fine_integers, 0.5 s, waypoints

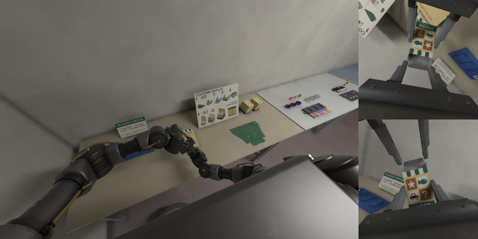R 542 -160 984, 89 38 25, 23 -84 48, 60. L 541 -122 1053, 78 -12 -61, -25 84 -48, 55. Base. Camera 124 -27 1634, 62 -22 -75, -34 -94 0
54206,-16036,98353,16767,8409,24078,6048,54070,-12175,105280,-5620,21927,-4406,5451,0,0,0

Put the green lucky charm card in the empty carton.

54199,-16033,98364,16762,8410,24078,5763,52769,-11930,106378,-5612,21925,-4401,5468,1,0,0
